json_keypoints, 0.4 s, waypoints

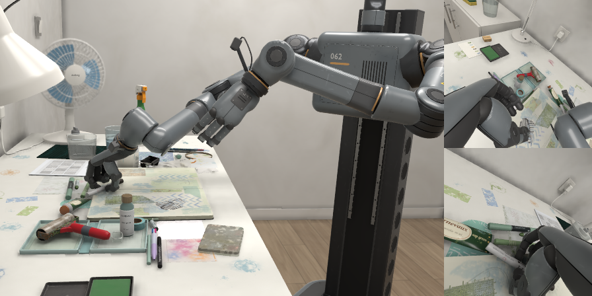R 669 -460 9, -1 -1 -100, 14 -99 1, 4, tips 17 30 107, 25 57 108, 6 44 74, -13 40 66. L 625 -156 226, -15 -77 -63, -87 -19 45, 30, tips 17 -24 123, 26 -70 124, 6 -70 125, -15 -70 121. Camera 1431 489 415, -78 -58 -23, -60 80 5
{"right": {"points": [670.0, -458.8, 129.3, 667.6, -448.5, 9.2, 670.9, -472.2, 9.5], "thumb": [17.2, 30.3, 106.9], "index": [24.9, 57.3, 108.3], "middle": [5.6, 44.2, 74.5], "ring": [-13.1, 40.3, 66.1]}, "left": {"points": [643.6, -63.8, 301.5, 603.6, -160.5, 237.6, 647.0, -150.8, 215.2], "thumb": [16.6, -23.9, 123.1], "index": [25.7, -70.3, 124.3], "middle": [5.6, -70.0, 124.6], "ring": [-14.7, -70.4, 121.1]}}

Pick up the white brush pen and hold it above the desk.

{"right": {"points": [670.2, -458.7, 129.6, 668.0, -450.4, 9.5, 670.8, -470.2, 9.7], "thumb": [18.3, 35.7, 105.3], "index": [24.9, 51.7, 106.4], "middle": [5.6, 44.2, 69.2], "ring": [-13.2, 40.3, 60.9]}, "left": {"points": [643.8, -64.0, 301.4, 603.6, -160.6, 237.6, 647.3, -150.9, 215.1], "thumb": [16.6, -23.6, 123.2], "index": [25.1, -70.4, 124.3], "middle": [5.6, -70.2, 124.6], "ring": [-14.9, -70.4, 121.2]}}
